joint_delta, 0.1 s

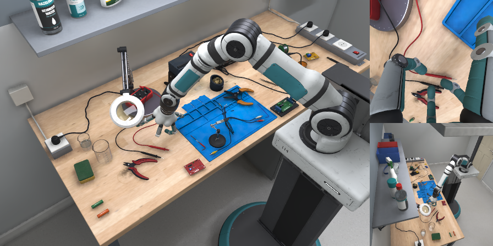R joints 64 55 93 -6 16 -130, 331 -568 991, 9 -26 -96, 31 92 -22, 39, tips 0 -28 132, 113 -36 129, 16 23 132, -16 22 132, -102 -33 138. Torso joints 922. Camera 811 258 2098, -40 -53 -75, -80 60 -1

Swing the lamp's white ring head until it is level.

R488446534497514511500t500500500i500500500m500500500r500500500l485497486
